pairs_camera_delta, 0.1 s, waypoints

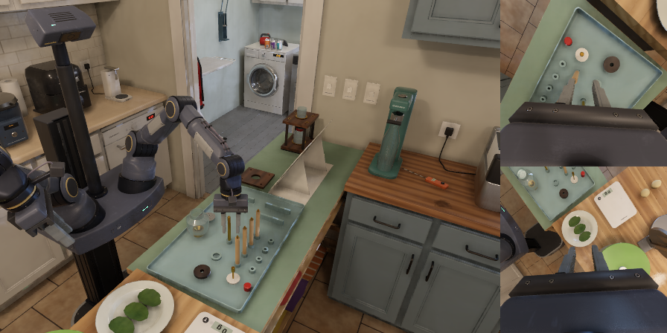R -402 149 750, 32 69 65, 51 45 -73, 31. L -64 211 1158, -2 94 33, -100 -1 -2, 34. Base. Camera 1817, 2 -86 -51

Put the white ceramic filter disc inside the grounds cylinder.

R: position x=+0 y=+0 z=+0 | L: position x=+5 y=+24 z=-18 rotation rx=-0.2 ry=+0.0 rz=-0.2 | base forward=+0 left=+0 turn_left=+0.0
